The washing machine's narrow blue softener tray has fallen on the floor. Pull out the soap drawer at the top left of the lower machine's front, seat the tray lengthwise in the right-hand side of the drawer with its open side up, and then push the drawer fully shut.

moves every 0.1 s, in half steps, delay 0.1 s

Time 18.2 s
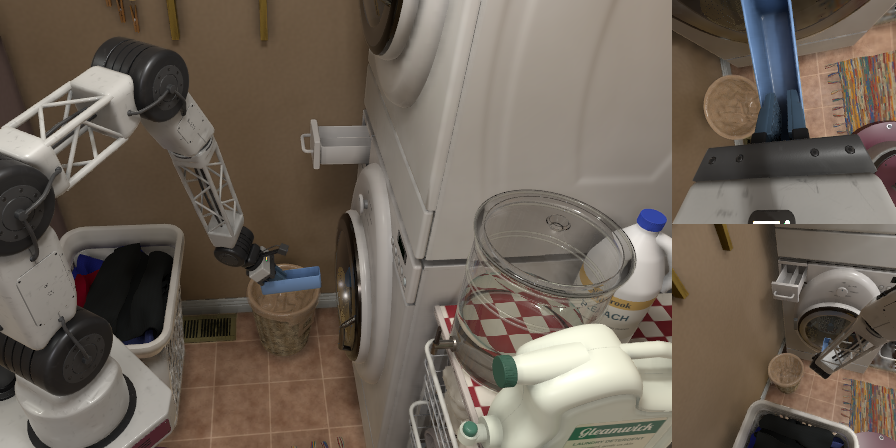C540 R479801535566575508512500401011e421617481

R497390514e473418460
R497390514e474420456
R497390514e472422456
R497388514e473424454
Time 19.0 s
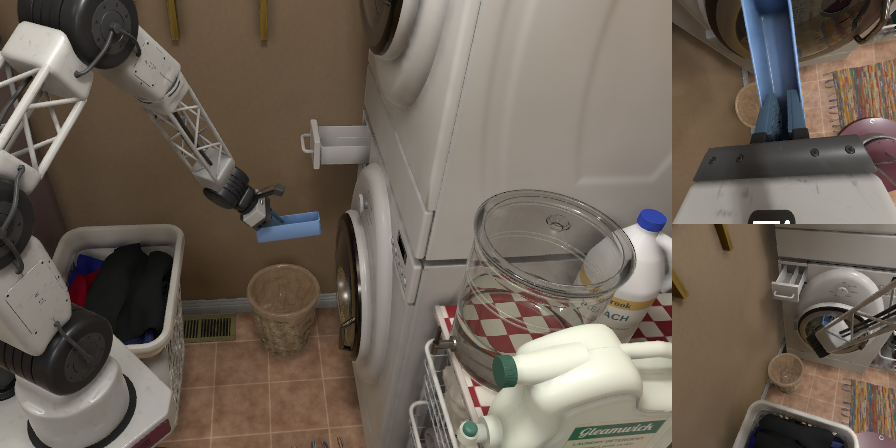C540 R477750541567574509512500401011e409584461

R500392522500500502500
R501392527499500506500
R502396531498502510500
R505398538498502512500
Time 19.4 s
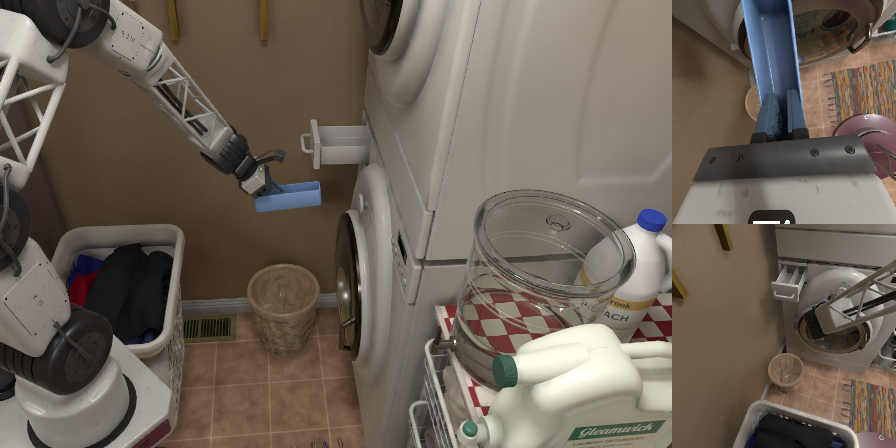C540 R476727546564576508512500401011e403571450

R507402544497500516500
R510406551496500520500
R513412560497500524500
R513416566497500526500
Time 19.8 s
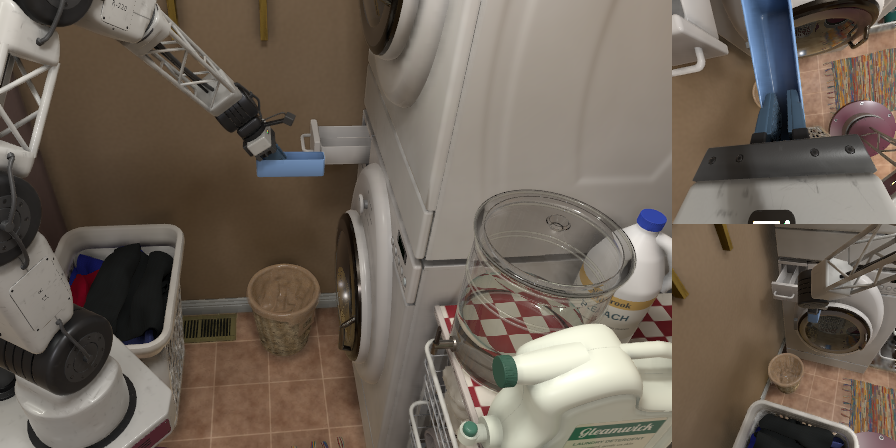C540 R478706556554584506512500401011e402562446

R517420571496500528500
R524426574496500530500
R536438574496500528500
R553458570497500526500
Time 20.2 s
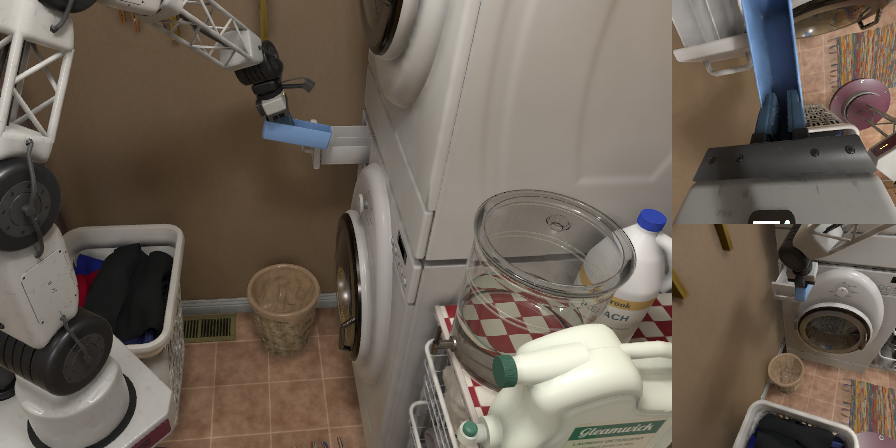C540 R483690571536593504512500401011e405559450

R564478560498500520500
R567492542499500514500
R560500524
R553504513
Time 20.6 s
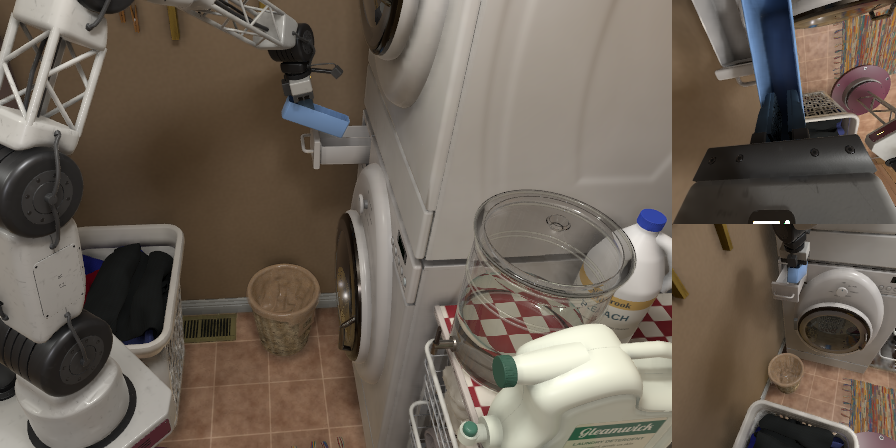C540 R496686582522597503512500401011e415562461

R535504507500500500500
R518500502
hold
hold
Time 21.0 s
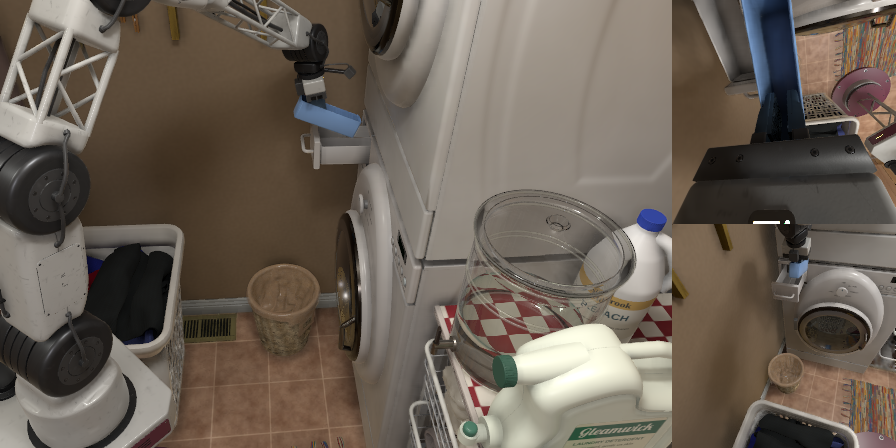C540 R502686583522597503512500401011e419564464

hold
hold
R508502512509504506500
R518504522518508514500
R527506528521512518500
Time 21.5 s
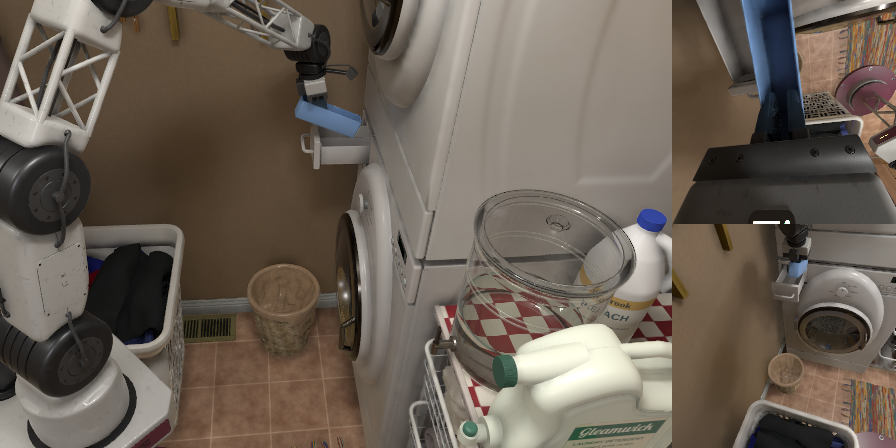C540 R503686585519598507510505401011e420564464

R529510528520512520500
R525518519517510516500
R516526509512506511500
R508526502507504505500
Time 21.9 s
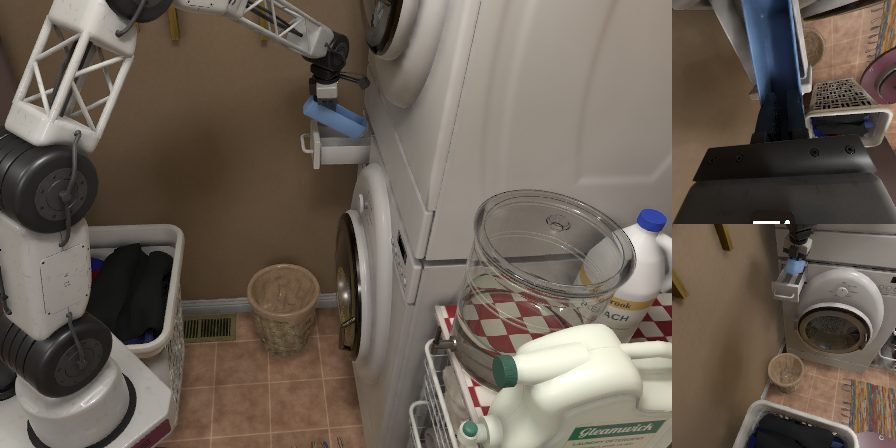C540 R509689590508598519501519402011e425566467

R502520498
R500510498498498500500
R500506498494496499500
R498510502484492497500
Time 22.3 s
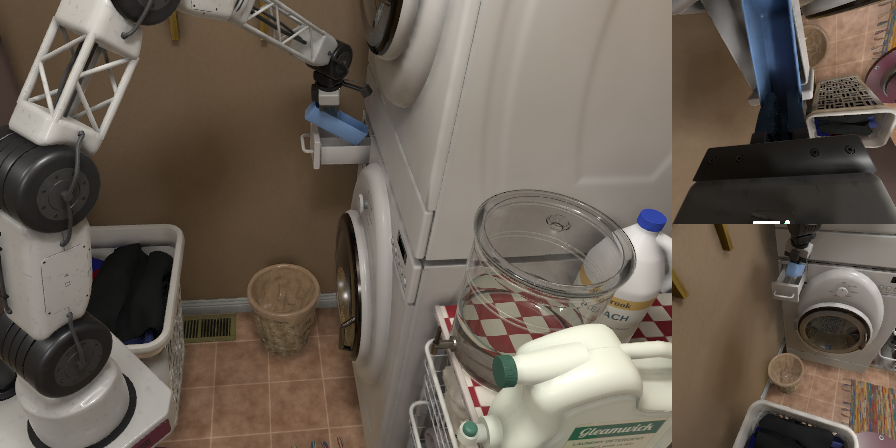C540 R509693590507598519500520402011e427568468

R497518505474486497500
R497522505474486497500
R497524505482490498500
R497528504490494500500
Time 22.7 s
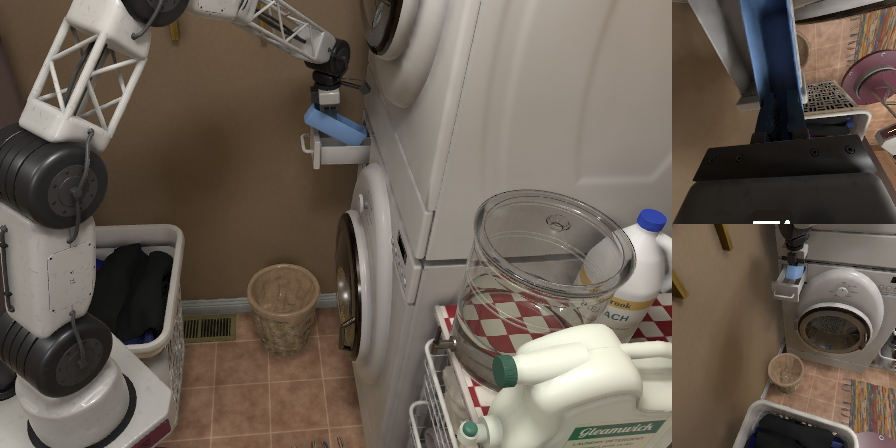C540 R509697590508600505509504401011e429570474

R504530503494498499500
R512522502
R520514504
R530514504500500498500
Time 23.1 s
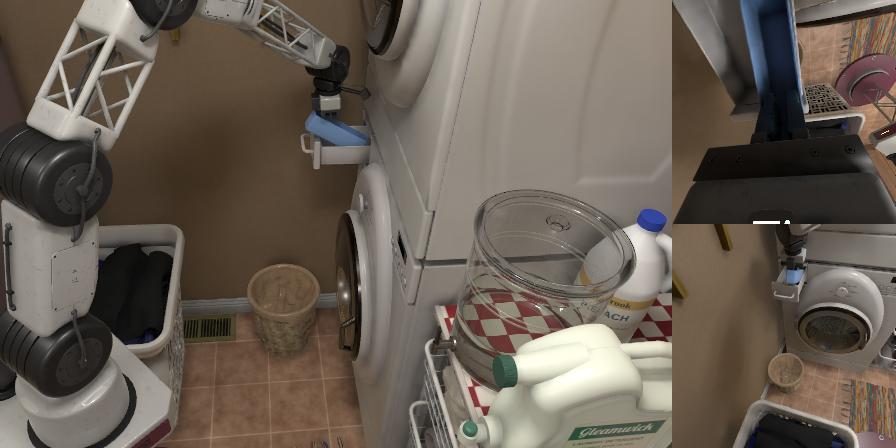C540 R510702591508600501511500401011e431573478

R538516505501500496500
R542518504501500496500
R542516504501500496500
R534512505
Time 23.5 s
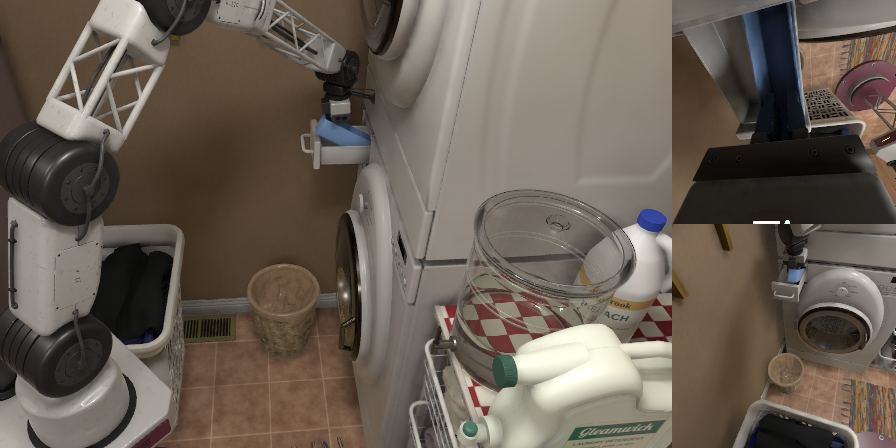C540 R518705592510599502511501401011e435576480

R524508503500500498500
R514502501
hold
hold
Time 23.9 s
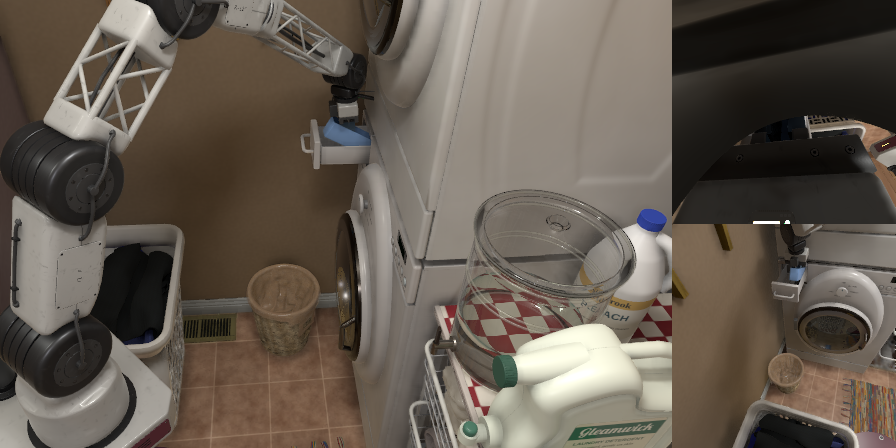C540 R523707593511599502511501401011e438578482

hold
R502506500501500494500
R504510501500500488500
R504514501501500484500
R504516501502500480500
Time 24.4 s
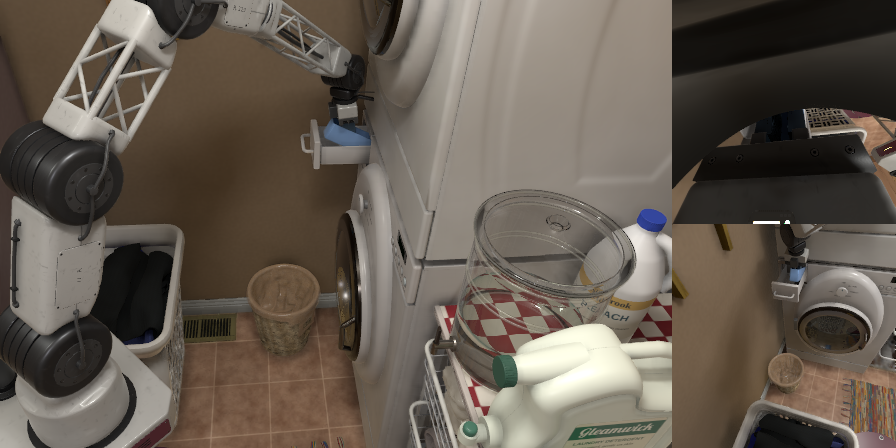C540 R523708593516599502511500401011e438578482

R502520500503500476500
R496522499503500474500
R492528498504500470500
R490530498504500468500
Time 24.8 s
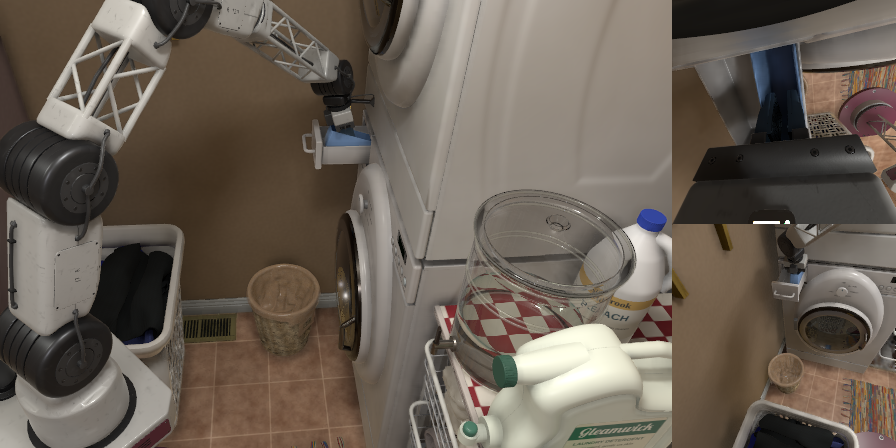C540 R524712593532595504511500401011e435578482

R490532498504500468500
R494530499504500472500
R496522501502500480500
R498514502501500486500e496504509
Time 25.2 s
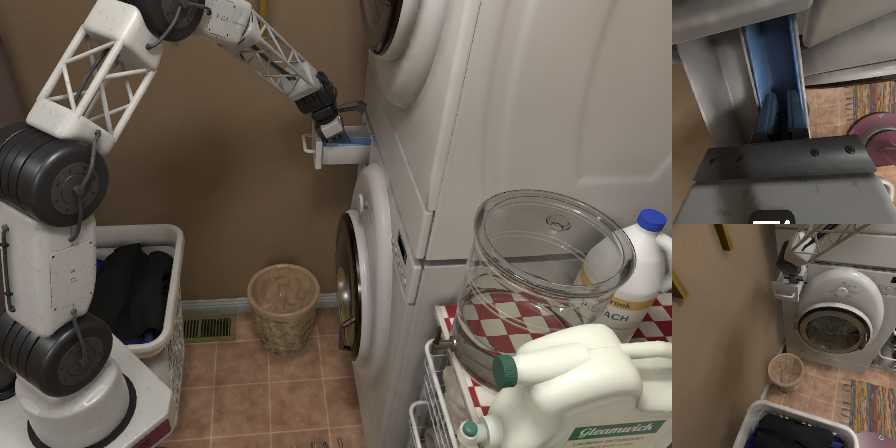C540 R522719592552585506511501401011e431581484

hold
R500502500
hold
hold
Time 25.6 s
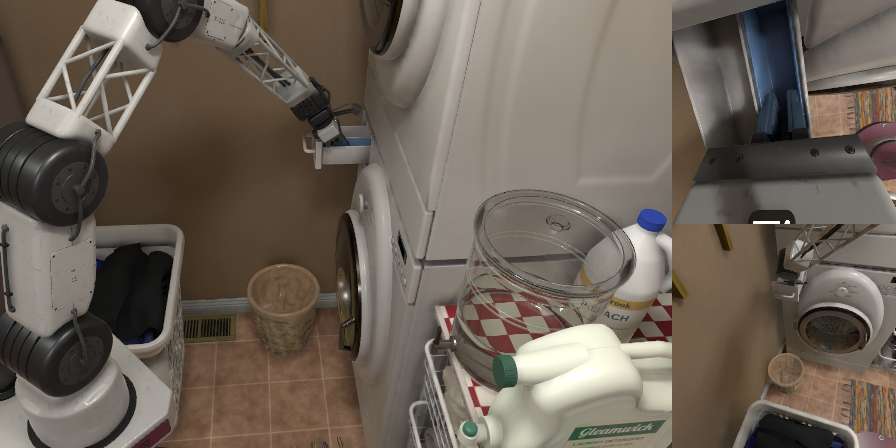C540 R522720593557582507511501401011e431581485

R500502498500500500494
hold
hold
hold
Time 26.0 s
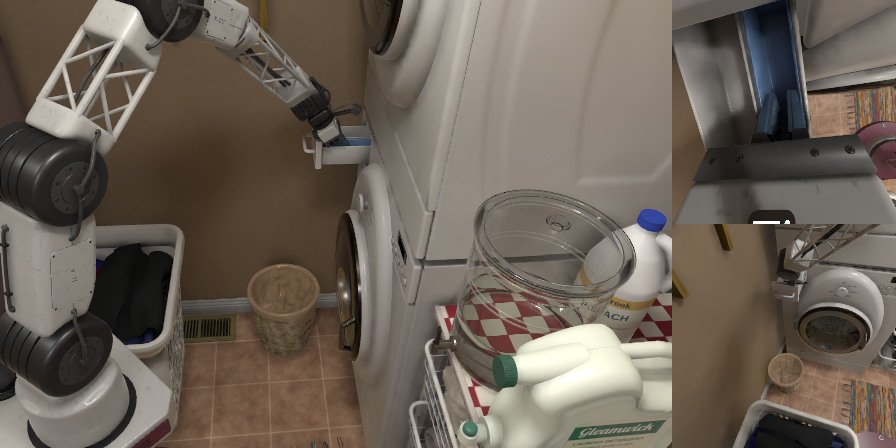C540 R522720592557582507511501401007e431581485

R500500500500500500505
hold
R494488499
R484470499
R474452499
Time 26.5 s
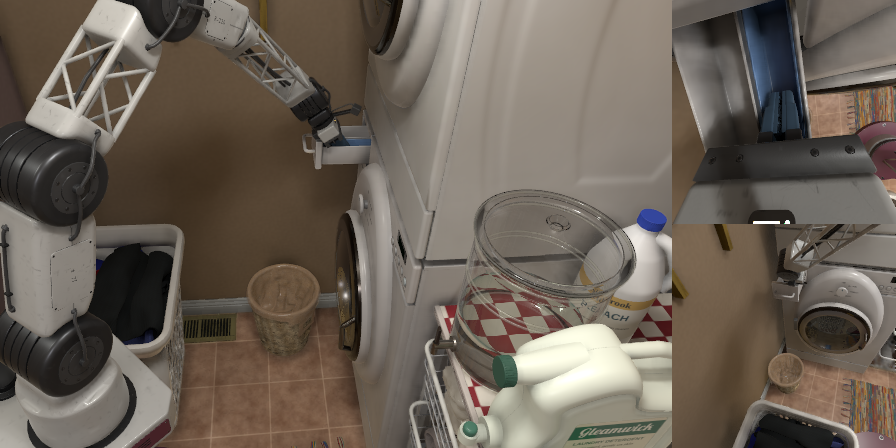C540 R521720592557582507511501401002e430581484

R465442499500500498500
R455432501501500496500
R444426507499500494500
R427434510499500494500
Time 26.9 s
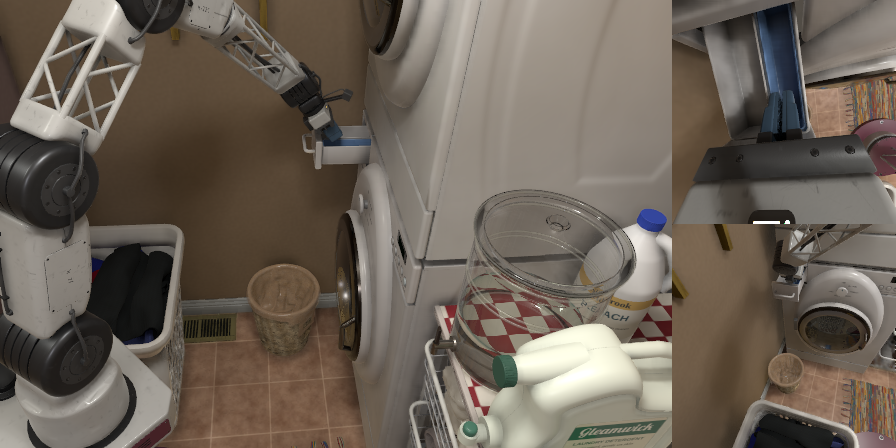C540 R514708592558581507511501401002e424575478

R406460512499500496500
R404496511
R416530512500500498500
R446554514
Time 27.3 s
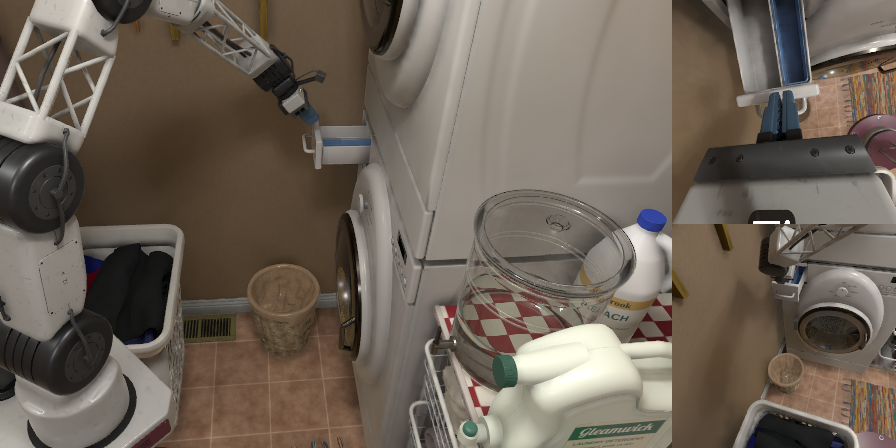C540 R496699595561579507511500401002e414570474

R481570513
R512564511
R531540508
R544518507
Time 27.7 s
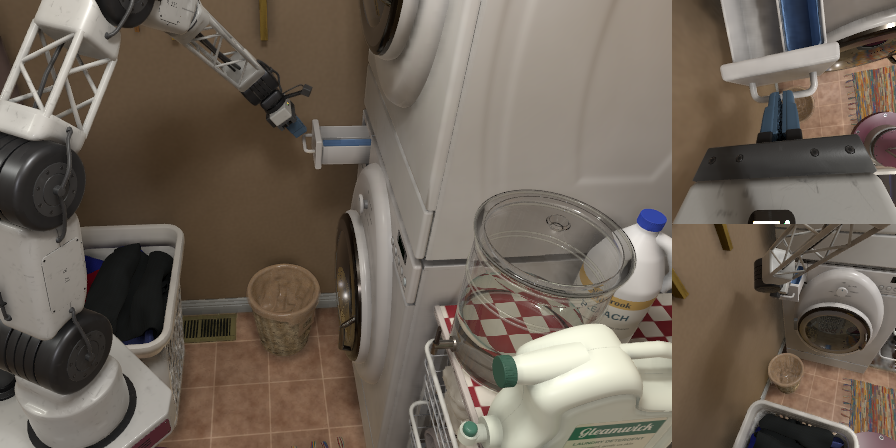C540 R490712597561579507511500401002e414575480

R552506506
R564500509
R578500509
R587500511
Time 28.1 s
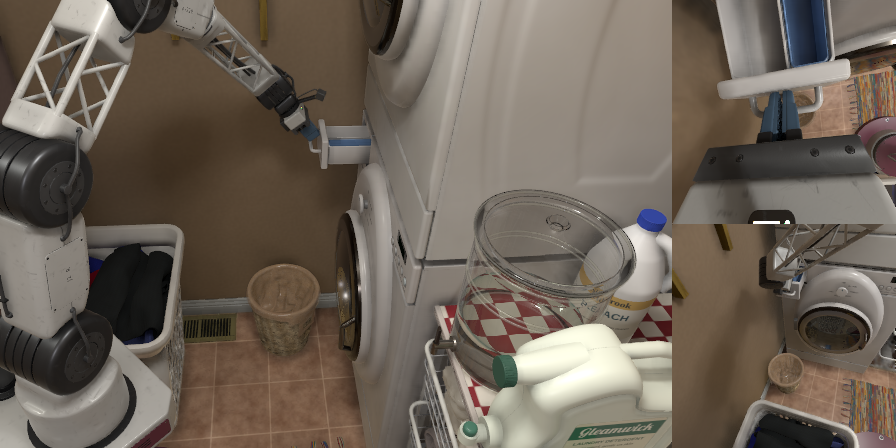C540 R501714599561579507511500401002e419578483

R589498512
R587500511
R584500509
R570500508
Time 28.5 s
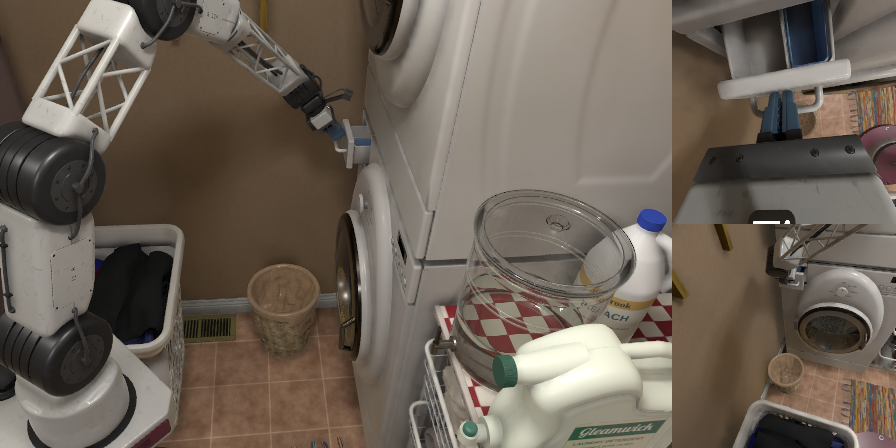C540 R520714601561579507511500401002e428582487

R550500506
R532500504
R524498503
R516498501
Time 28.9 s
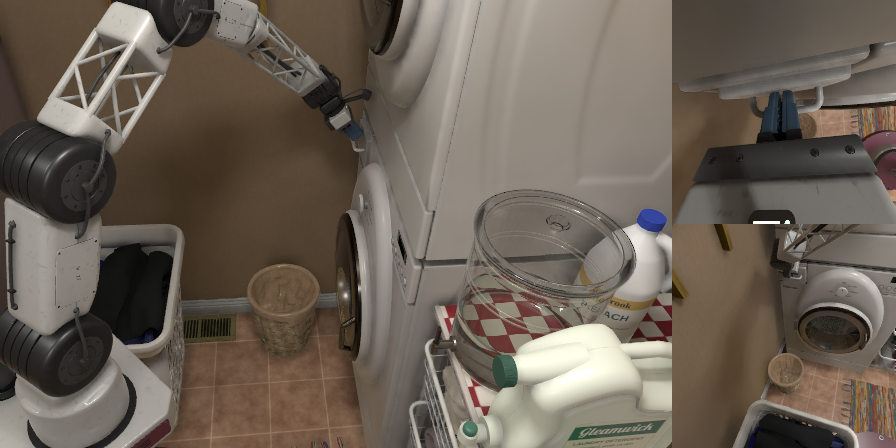C540 R531714602561579507511500401002e434585489

R508500502
hold
hold
R481492494500500500540
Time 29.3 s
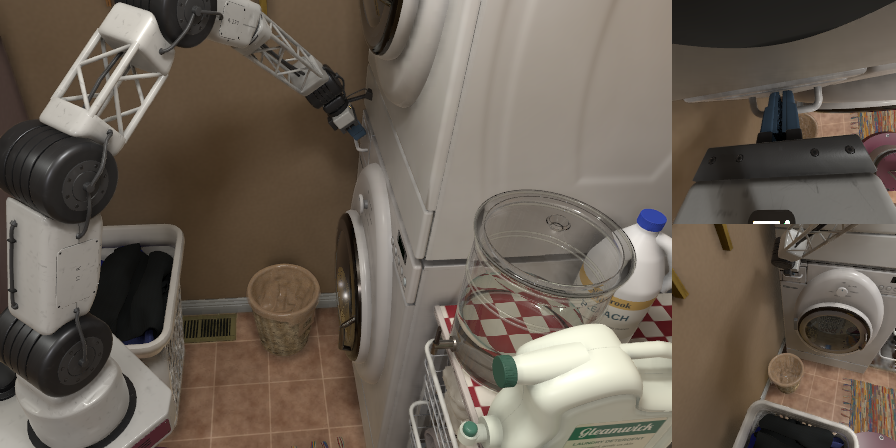C540 R533714602561579507511500401002e435585490

R458480487500500500540
R435468479500500500540
R422462472500500500540
R416456471500500500540
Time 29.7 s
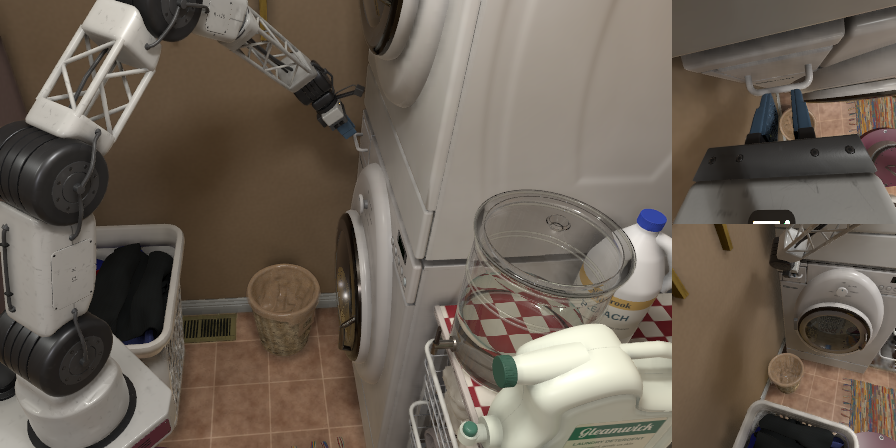C540 R523709599561579507511500401027e430581486

R420460470500500502540e451456458
R435470477500500502540
R456480485500500500531
R477490491
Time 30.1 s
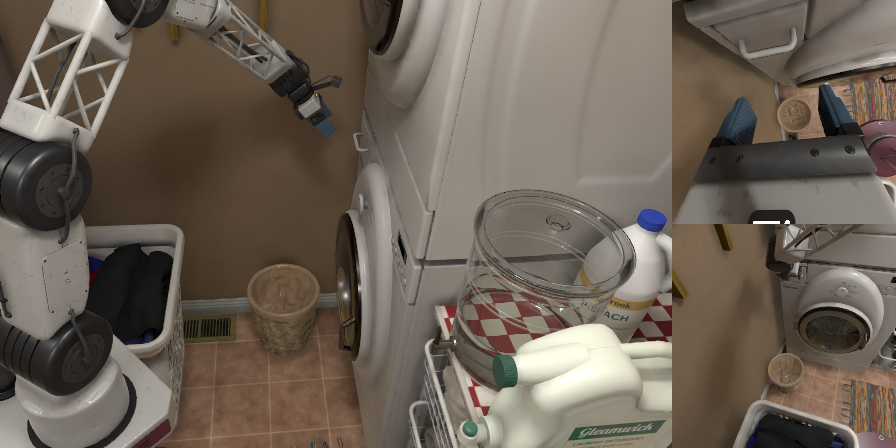C540 R508701594561579507511500401084e420573476

hold
hold
hold
hold
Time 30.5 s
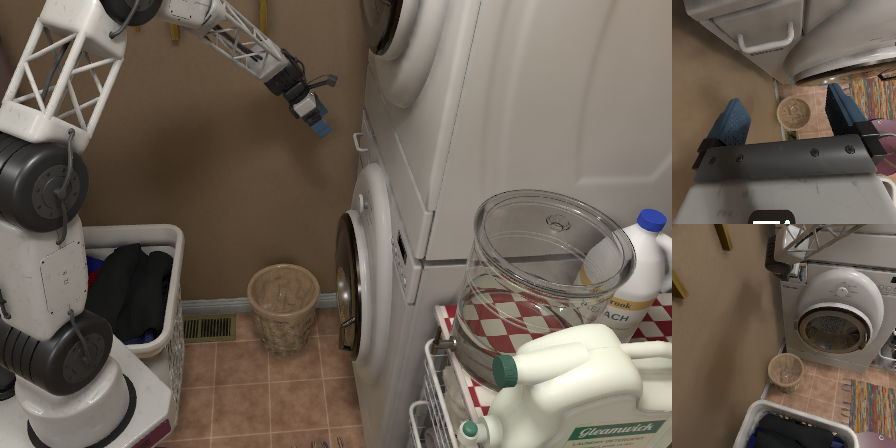C540 R506700593561579507511500401094e418572475

R500500500
hold
hold
hold
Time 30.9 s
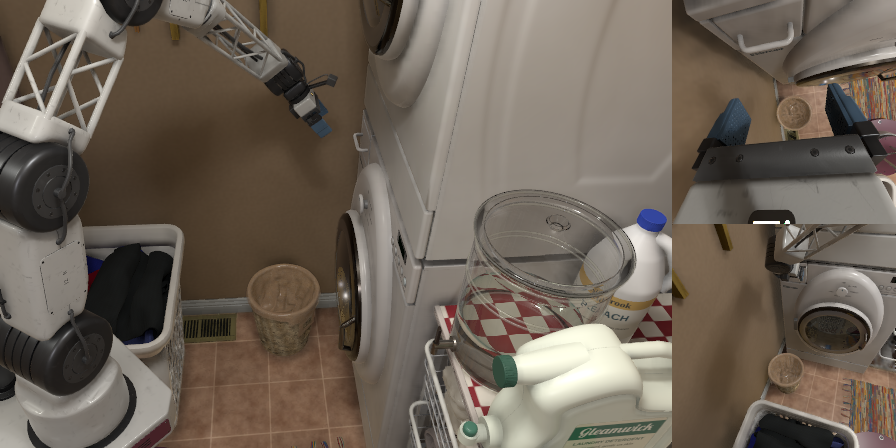C540 R506700593561579507511500401094e418572475

hold
hold
hold
hold
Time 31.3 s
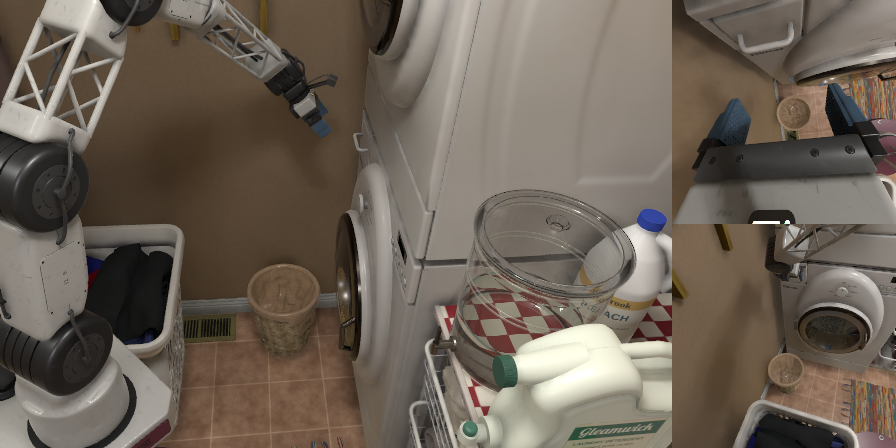C540 R506700593561579507511500401094e418572475

done
